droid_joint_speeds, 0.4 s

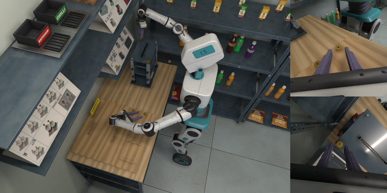R joints 125 18 -125 26 -59 105 148, 604 -335 374, 9 -5 -99, -56 82 -9, 38. L joints 72 42 -91 51 -41 104 -122, 426 237 56, -54 -68 -50, -78 62 0, 44. Torso joints 392. Base. Camera 77 1092 1727, 18 -52 -83, -95 -32 -1

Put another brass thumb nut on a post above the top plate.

[0.00, 0.00, 0.00, -0.01, 0.00, 0.00, 0.00, 0.70, -0.12, 0.09, 0.01, 0.38, -0.01, -0.29, 0.11, 0.66, 0.000, 0.000, 0.000, 0.000]
